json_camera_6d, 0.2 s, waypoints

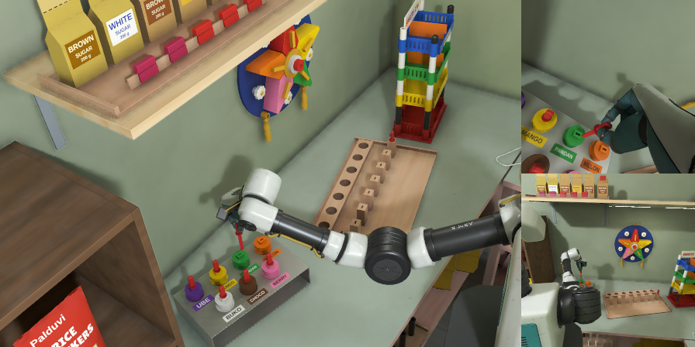R -58 132 1474, 8 74 67, -63 -48 61, 0, tips 16 37 124, 16 55 125, 7 45 63, -10 43 56, -22 41 51. Base. Camera 1250, -10 -76 -65
{"arm": {"position": [-0.058, 0.132, 1.474], "rotation": [-0.771, 0.472, -0.429, -0.632, -0.478, 0.610], "gripper": 0.000, "thumb": [0.016, 0.037, 0.124], "index": [0.016, 0.055, 0.125], "middle": [0.007, 0.045, 0.063], "ring": [-0.010, 0.043, 0.056], "little": [-0.022, 0.041, 0.051]}, "base": [0.000, 0.000, 0.000]}

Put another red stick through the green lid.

{"arm": {"position": [-0.065, 0.141, 1.474], "rotation": [-0.776, 0.467, -0.424, -0.625, -0.480, 0.615], "gripper": 0.000, "thumb": [0.017, 0.049, 0.120], "index": [0.018, 0.044, 0.121], "middle": [0.006, 0.045, 0.063], "ring": [-0.011, 0.043, 0.056], "little": [-0.021, 0.041, 0.051]}, "base": [0.000, 0.000, 0.000]}
